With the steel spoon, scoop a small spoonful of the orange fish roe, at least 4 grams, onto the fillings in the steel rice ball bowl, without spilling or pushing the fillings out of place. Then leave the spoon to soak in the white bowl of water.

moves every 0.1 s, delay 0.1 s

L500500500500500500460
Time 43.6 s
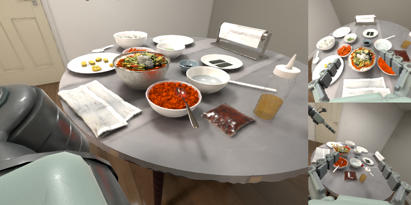C536 R564493279473507596595485527116e622550180 L471502362557550565577496436116e389538298

L501500499499499500460
L502501497498498501460
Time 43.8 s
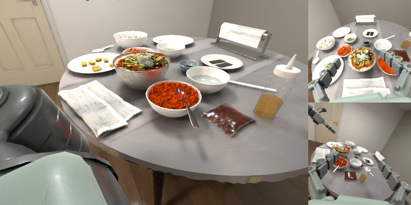C536 R564493279473507596595485527116e622550180 L471502362557550565577496436116e389538298

L505503493496495502500
L509505489493492503460
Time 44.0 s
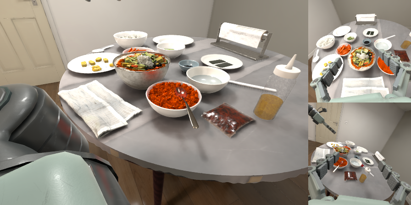C536 R564493279473507596595485527116e622550180 L471502362555552566578496438106e389537299

L513506485490490503460
L517509482488489504460
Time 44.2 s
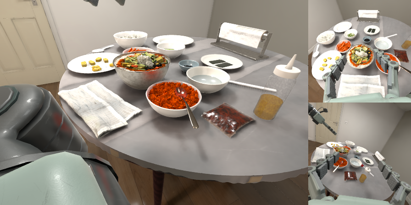C536 R564493279473507596595485527116e622550180 L474504359549557566583494444078e389533300

L519512479487488505469
L521513478487487504500
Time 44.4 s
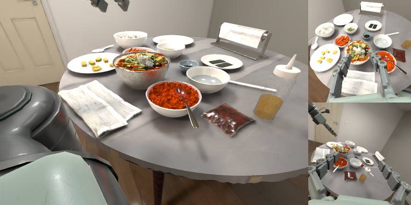C536 R564493279473507596595485527116e622550180 L477506354541565564588492453049e390526303

L523515477488488504500
L524518476488489504500
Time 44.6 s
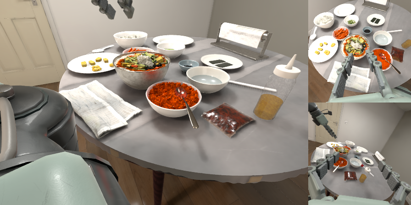C536 R564493279474507596595485527116e622550180 L482509349532572562592491463040e393517308

L525520475488489504500e517452504
L527521473488489503500e518444492
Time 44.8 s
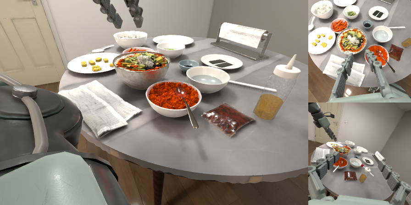C536 R564493279474507596595485527116e622550180 L488513344524578558596491472040e397508312

L530523470489489503500e524439488
L532526469489489503500
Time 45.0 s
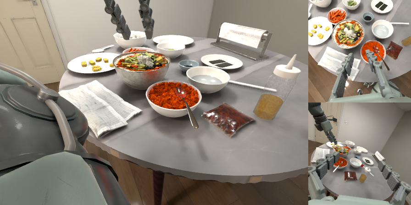C536 R564493279474507596595485527116e622550180 L494518338517583553598492481040e401496311

L534528469489490503500
L534528469489491502500e545455505
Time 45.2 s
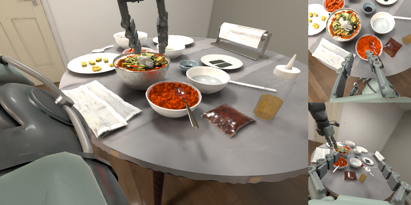C536 R564493279474507596595485527116e622550180 L501524331509588547599494491040e408481308

L534529469490492502500e550470521
L534530470491492501500e554478527
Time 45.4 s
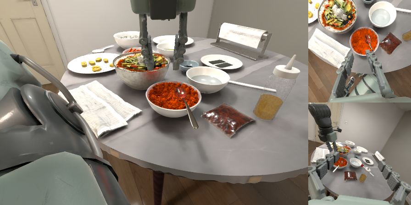C536 R564493279474507596595485527116e622550180 L508530324504591541600496498040e418470308

L533528471492493501500e555484527
L530525474493494501500e551489525
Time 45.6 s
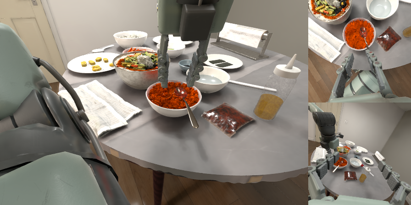C536 R564493279474507596595485527116e622550180 L516536318500593536600498505040e431464314

L524521479494496500500e542495519
L517514486496498499500e528499513
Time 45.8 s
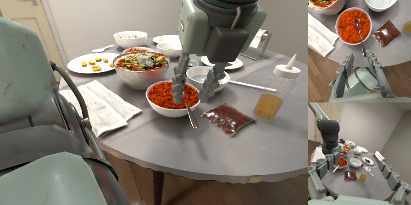C536 R564493279474507596595485527116e622550180 L521542312497595532600500509040e443461319

L510507492498499499500e515501508
hold
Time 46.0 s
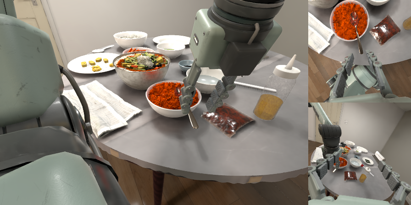C536 R564493279473507596595485527116e622550179 L524545310496595530599500510040e451461322

hold
hold
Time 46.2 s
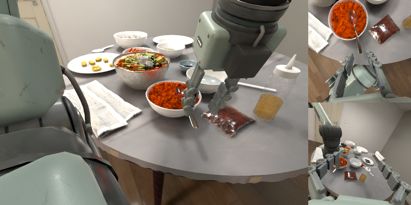C536 R564493279473507596595485527116e622550179 L525545309497595530599500511040e452461323

hold
L500505502e502504505
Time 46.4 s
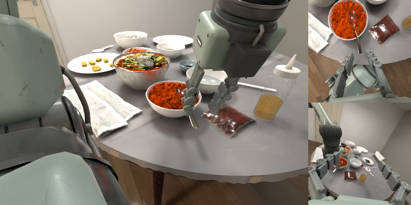C536 R564493279473507596595485527116e622550179 L525545309497596529599500511040e452461323

L500512504e504508512
L500520507499499500500e508515521
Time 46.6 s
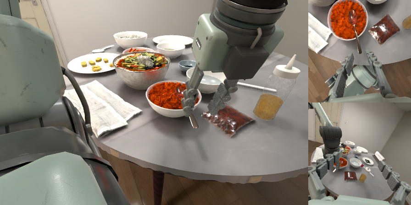C536 R564493279473507596595485527116e622550180 L525546310497596529599500510040e452462324

L499524509e509521526
L499524509e508518520
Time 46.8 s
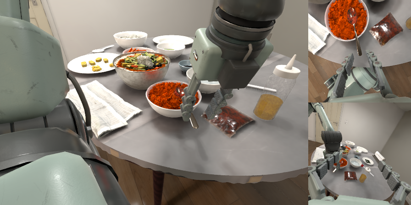C536 R564493279473507596595485527116e622550180 L525551312497596529599500511040e454465328

L499521507e506510511
L500514504e505504505
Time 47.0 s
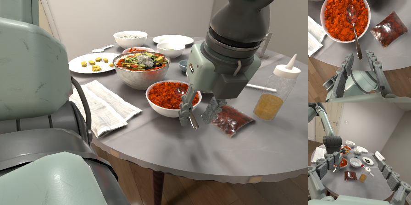C536 R564493279473507596595485527116e622550179 L525556313497596528599500511040e455469333

L500508502e503502502
L500503501e501501501
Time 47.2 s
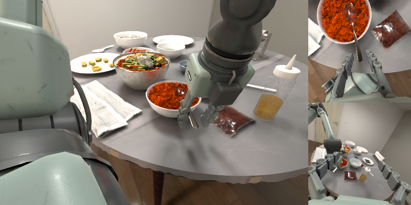C536 R564493279473507596595485527116e622550179 L525559314497596529599500511040e457470334

hold
hold
L500501500500500500460
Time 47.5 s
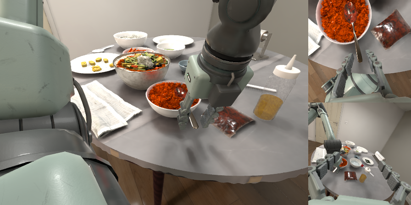C536 R564493279473507596595485527116e622550179 L525560315497596529599500511040e457470335

hold
hold
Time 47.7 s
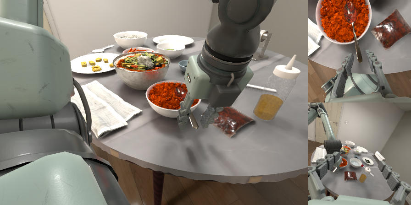C536 R564493279473507596595485527116e622550179 L525560315497596529599500511040e457470335

hold
hold
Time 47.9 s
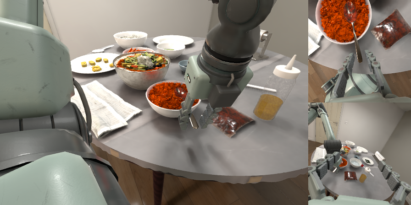C536 R564493279473507596595485527116e622550179 L525560315497596529599500511030e457470335

hold
hold
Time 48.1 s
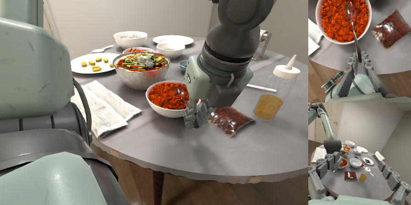C536 R564493279473507596595485527116e622550179 L525560315497596529599500511010e457470335

hold
hold
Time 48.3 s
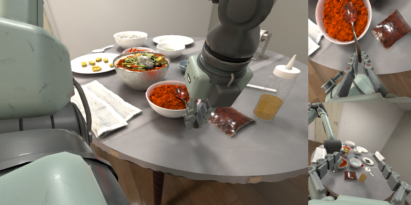C536 R564493279473507596595485527116e622550179 L525560315497596529599500511009e457470335

hold
hold
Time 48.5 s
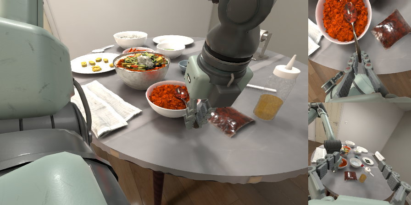C536 R564493279473507596595485527116e622550179 L525560315497596529599500511009e457470335

hold
hold
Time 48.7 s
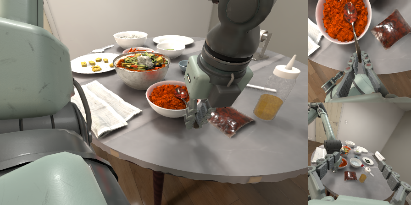C536 R564493279473507596595485527116e622550179 L525560315497596529599500511009e457470335

L500496499499500500500
L500491498496499500500
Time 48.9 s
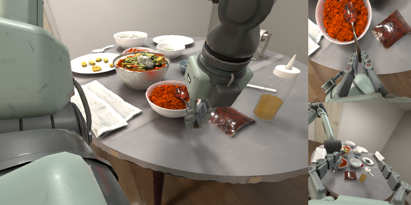C536 R564493279473507596595485527116e622550179 L525560314497596528599500511009e457470335

L500485496492499499500
L501479494489499499500
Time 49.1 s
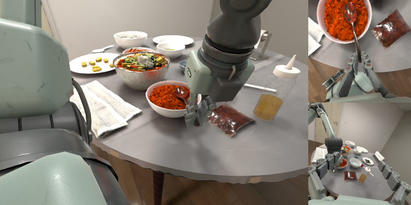C536 R564493279473507596595485527116e622550179 L525557314497597524599500512009e455471335

L501476494487498499500
L501476494485498498500
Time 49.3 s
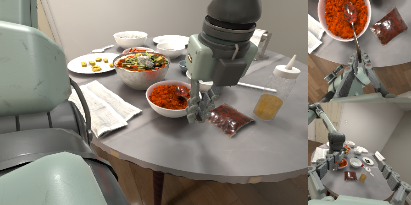C536 R564493279473507596595485527116e622550179 L525552312498599515599500513009e451474336

L500478495484498498500e482522510
L500481497484498498500
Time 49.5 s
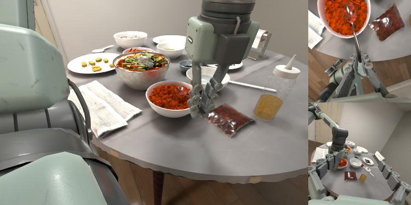C536 R564493279473507596595485527116e622550179 L525547311500600503599500515009e446477337

L500483498484498498500
L500484499484498497500
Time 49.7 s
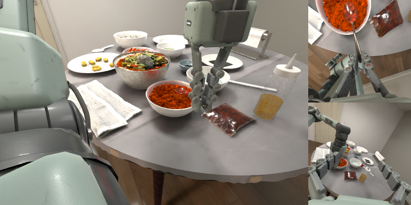C536 R564493279473507596595485527116e622550180 L525542311502600491599500516009e443482339

L499485500484498497500
L499486502484498498500
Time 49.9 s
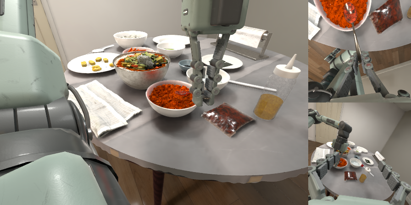C536 R564493279473507596595485527116e622550180 L525539310504598478598499518009e440486341

L498488503485498498500
L498490504486499498500
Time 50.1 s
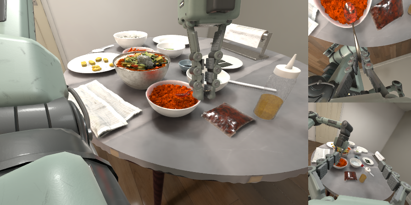C536 R564493279473507596595485527116e622550180 L525536311507594467598500519009e438490342

L498496507489499498500
L499502509493499499500
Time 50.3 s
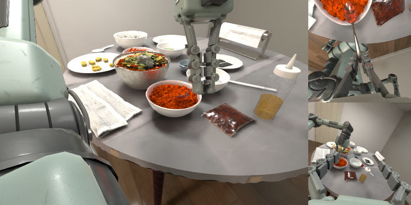C536 R564493279473507596595485527116e622550180 L524534312509590457598500520009e436494343

L498508510
L498512510501500501500
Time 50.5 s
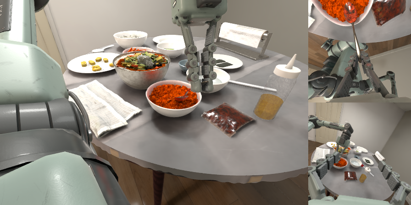C536 R564493279473507596595485527116e622550180 L524535314509588453598501521009e435497344

L498514508504500501500
L498515507507500501500
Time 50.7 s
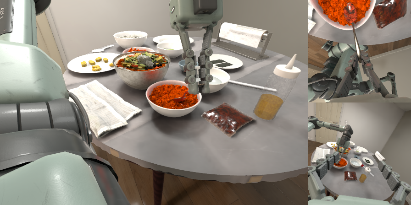C536 R564493279473507596595485527116e622550180 L523538316509589454598501521009e434499345

L499515506508500501500
L499514505509500502500e502499501
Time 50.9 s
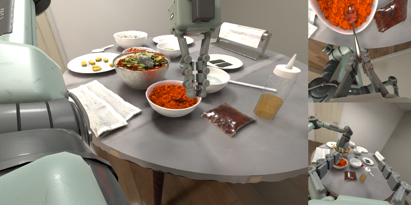C536 R564493279473507596595485527116e622550180 L523541318508591460598500521009e434499345

L499514504510500502500
L500513503511500502500
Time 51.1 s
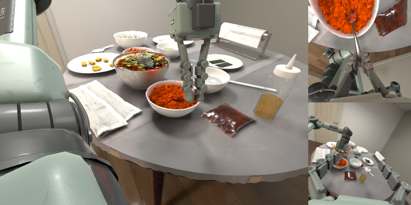C536 R564493279473507596595485527116e622550180 L523544319506594466598501521009e435499345

L500512502511500502500
L500511502512500502500
